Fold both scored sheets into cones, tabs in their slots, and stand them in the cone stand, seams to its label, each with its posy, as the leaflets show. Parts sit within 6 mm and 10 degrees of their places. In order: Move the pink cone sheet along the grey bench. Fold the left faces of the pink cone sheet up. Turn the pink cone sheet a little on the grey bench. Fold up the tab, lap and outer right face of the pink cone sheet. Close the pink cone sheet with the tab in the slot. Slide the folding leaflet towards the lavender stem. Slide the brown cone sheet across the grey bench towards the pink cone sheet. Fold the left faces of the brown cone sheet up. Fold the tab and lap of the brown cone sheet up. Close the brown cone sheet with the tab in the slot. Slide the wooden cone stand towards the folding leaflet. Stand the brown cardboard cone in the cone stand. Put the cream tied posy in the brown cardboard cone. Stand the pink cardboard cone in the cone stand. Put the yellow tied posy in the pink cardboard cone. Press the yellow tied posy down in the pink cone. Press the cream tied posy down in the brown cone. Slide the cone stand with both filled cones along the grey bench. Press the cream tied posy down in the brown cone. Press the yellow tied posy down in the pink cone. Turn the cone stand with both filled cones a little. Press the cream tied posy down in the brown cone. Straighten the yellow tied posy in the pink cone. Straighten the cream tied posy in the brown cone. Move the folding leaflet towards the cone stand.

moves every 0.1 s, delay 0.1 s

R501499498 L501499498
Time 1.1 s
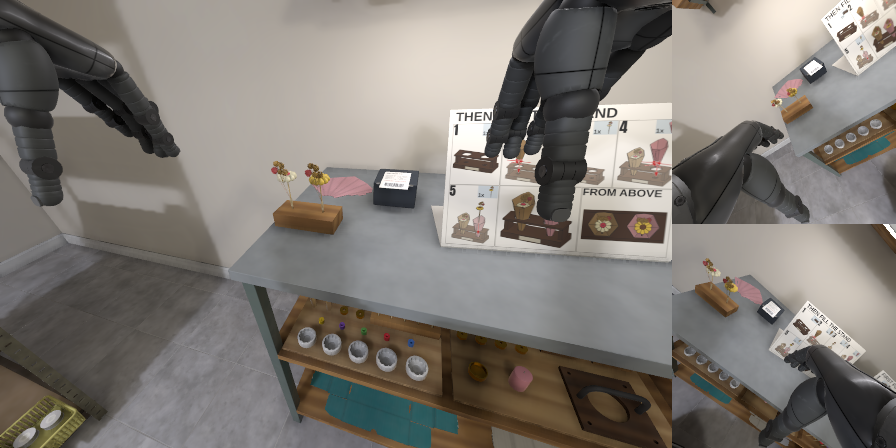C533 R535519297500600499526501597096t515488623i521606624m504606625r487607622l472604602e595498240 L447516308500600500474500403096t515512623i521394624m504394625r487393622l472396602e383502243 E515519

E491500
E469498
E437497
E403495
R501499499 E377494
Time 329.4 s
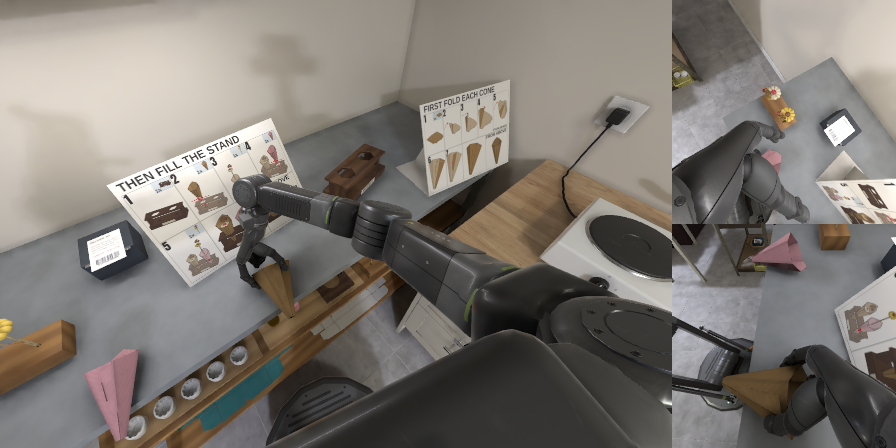C550 R459645329553578467416543468068t515504624i524586626m506588625r490541561l479540555e522589322 L369575282534566567573436526096t515512623i523396625m507394626r490459566l479461560e372548180 E478550

R503471501507498506500e519492512
R509461509510496508500e527487516
R516459519511496510500e531485517
R522463530512496511500
R527468538513495512500
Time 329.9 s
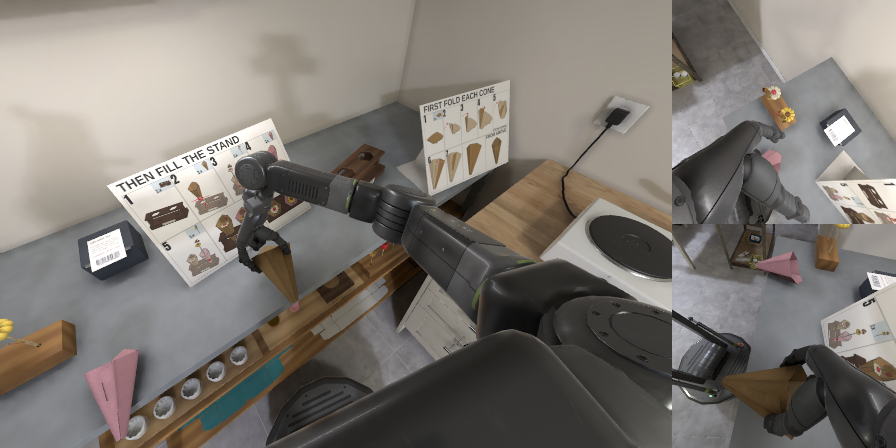C550 R463628337542589484412536470068t515504624i524586626m506589625r490541561l479540555e536584329 L370575282534566567573436525096t515512623i523396625m507394626r490459566l479461560e372548180 E478550

R529473543513494512500
R531476545513495512500
R531477545513495512500
R531477544513495511500
R530477544514495511500
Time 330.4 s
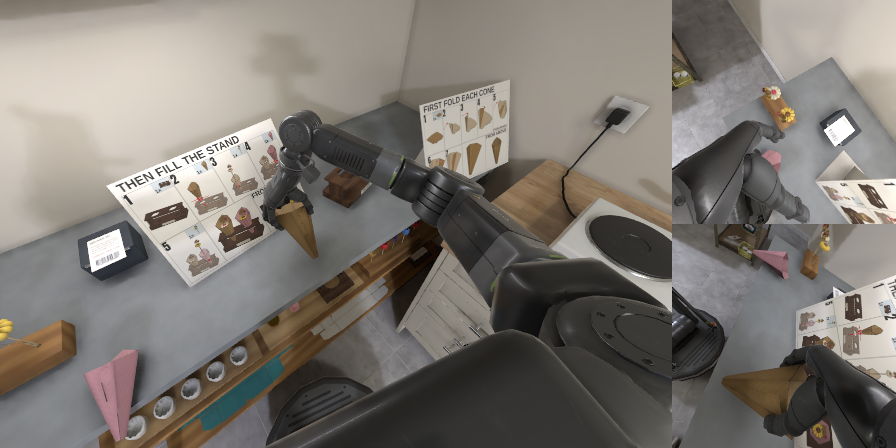C550 R477616360523597510408525468068t515504624i524586626m506589625r490541561l479540555e555579332 L369575282534566567573436526096t515512623i523396625m507394626r490459566l479461560e372548180 E478550

R530477543514495512500
R531477544514495512500
R532478545513495512500
R531478545513495511500
R530478544514495511500
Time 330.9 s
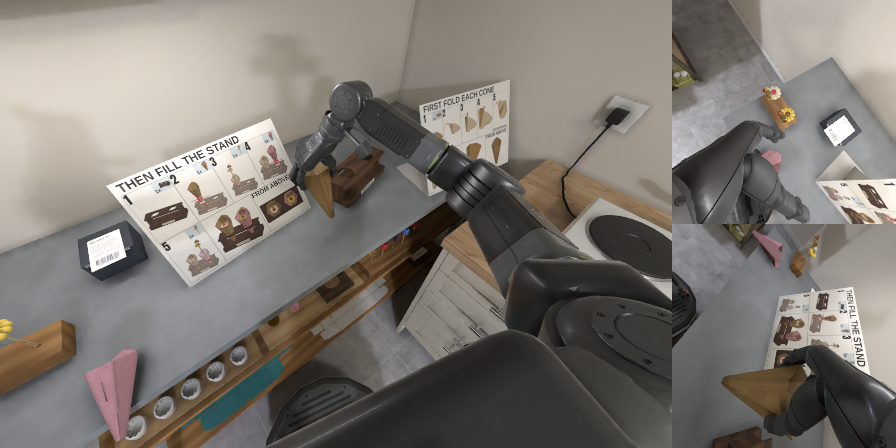C550 R492605384501594534407514465068t515504624i524586626m506589625r490541561l479540555e568576331 L369575281534566567573436525096t515512623i523396625m507394626r490459566l479461560e372548180 E478550

R530478544514495512500t499504501
R531479544514495512500
R531480544513495512500
R530482543513495511500
R527487540512495510500
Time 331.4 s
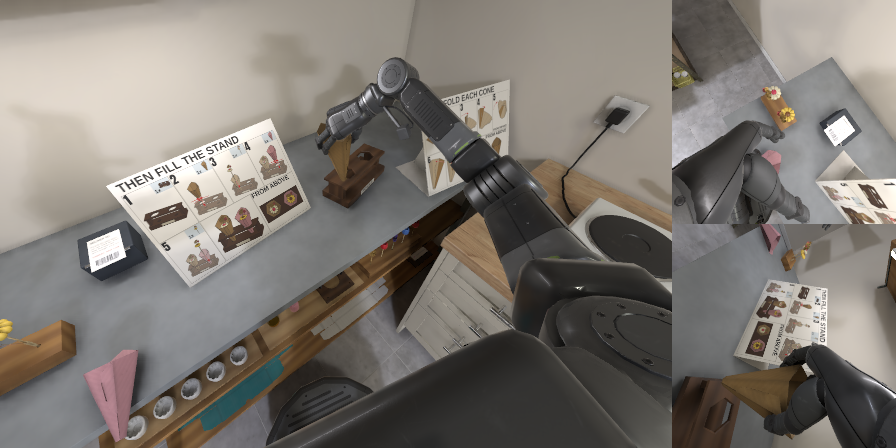C550 R506594407479582554409504459069t515504625i524586626m506589625r490541561l479540555e574573331 L369575281534566567573436526096t515512623i523396625m507394626r490459566l479461560e372548180 E478550

R523495534511496509500
R515507521509497507500e501503499
R507517508507498505500
R503514501505499503500
hold
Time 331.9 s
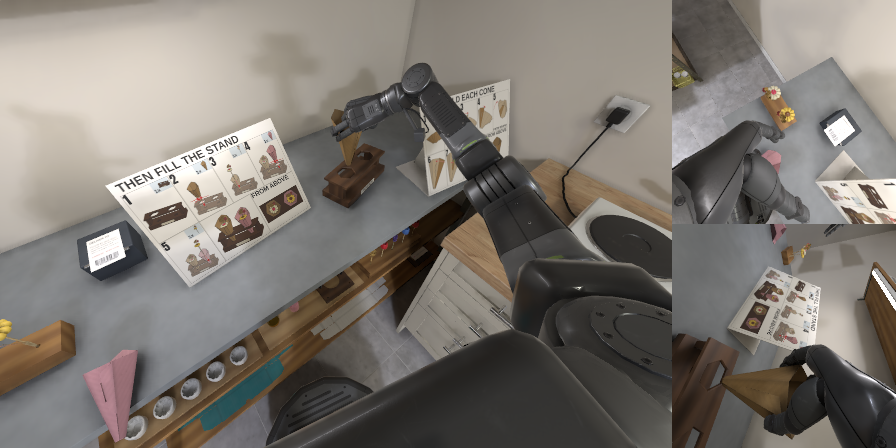C550 R512597417468570563411500455069t515504625i524586626m506589625r490541561l479540555e574575330 L369575281534566567573436526096t515512623i523396625m507394626r490459566l479461560e372548180 E478550

hold
R500499499
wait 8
Rt501505500
hold
hold
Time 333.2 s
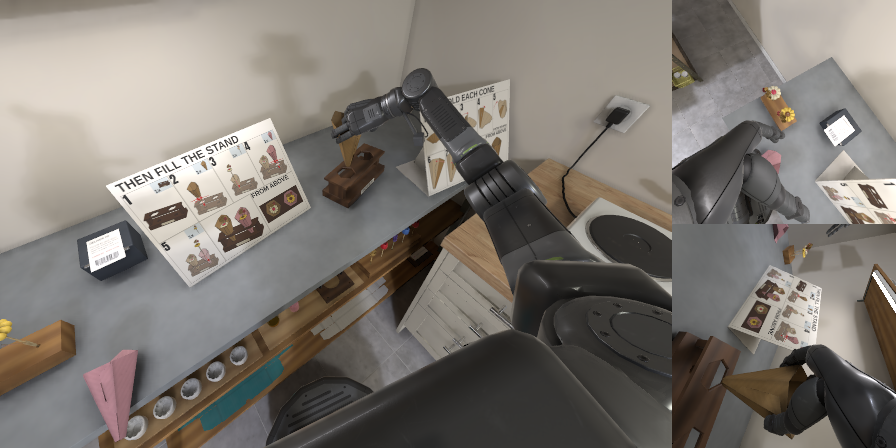C550 R512597417467570564411500455068t515504625i524586626m506589625r490541561l479540555e574576330 L369575281534566567573436526096t515512623i523396625m507394626r490459566l479461560e372548180 E478550

hold
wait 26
Rt499504500
hold
hold
hold
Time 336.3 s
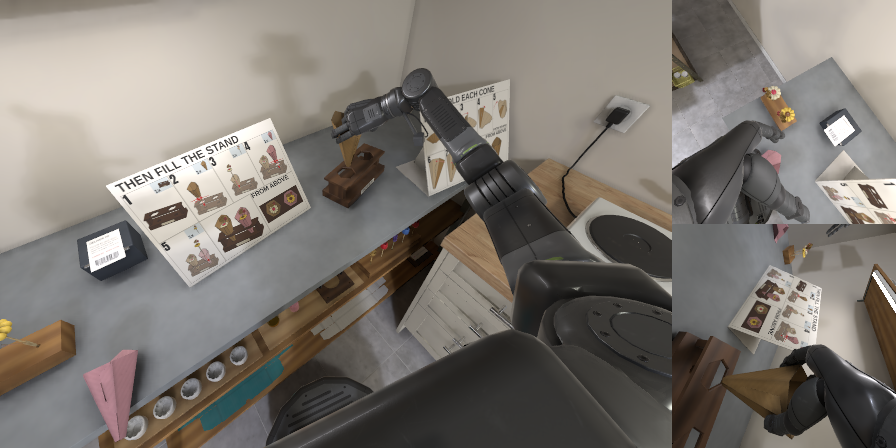C550 R512597417467570564411500455068t515504625i524586626m506589625r490541561l479540555e574576330 L369575281534566567573436526096t515512623i523396625m507394626r490459566l479461560e372548180 E478550

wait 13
Rt501504500i499498500
hold
hold
hold
hold
hold
hold
hold
hold
R501507499500498501500
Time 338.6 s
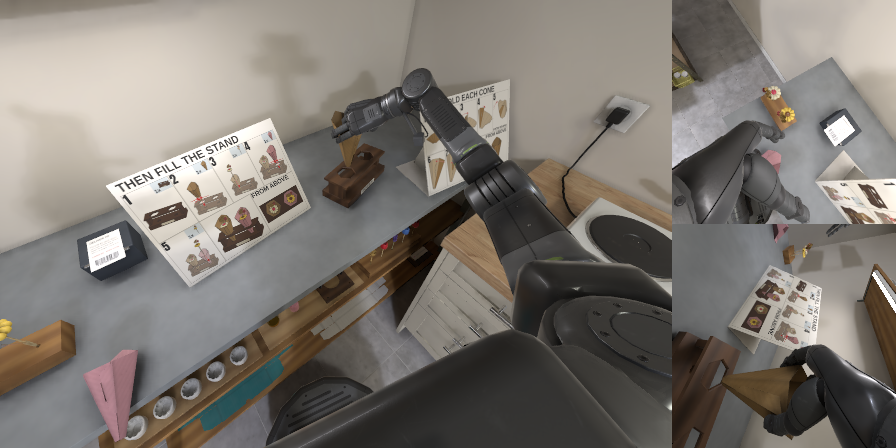C550 R512597417467570564411500455068t515504624i523586626m506588625r490541561l479540555e574576330 L369575281534566567573436526096t515512623i523396625m507394626r490459566l479461560e372548180 E478550

R500515498500496502500
R500526497500496502500
R501532497500497502500
R501533498500498501500
R500529499
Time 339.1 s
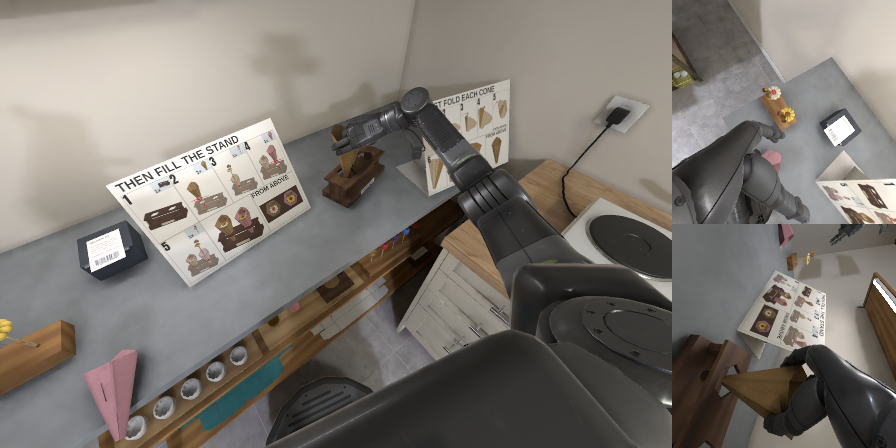C550 R512610416462569562414497450068t515504624i523586626m506588625r490541561l479540555e572581328 L369575281534566567573436526096t515512623i523396625m507394626r490459566l479461560e372548180 E478550

R501523499t499504500i500498500
R501516500
R501512500
R500511499
R501508499
